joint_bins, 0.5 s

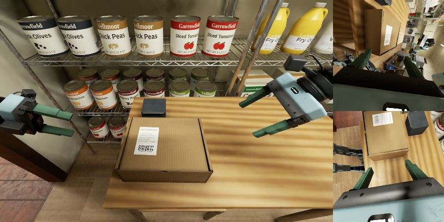R joints 87 63 -38 118 -72 86 -40, 443 -235 1048, 10 59 -80, 99 1 13, 90. L joints 48 64 -5 110 125 -80 25, 434 285 1024, 7 -88 -46, -12 -47 88, 91. Torso joints 400. Base. Head 0 44. Camera 198 0 1309, 72 0 -69, 0 -100 0

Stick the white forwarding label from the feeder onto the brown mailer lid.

done
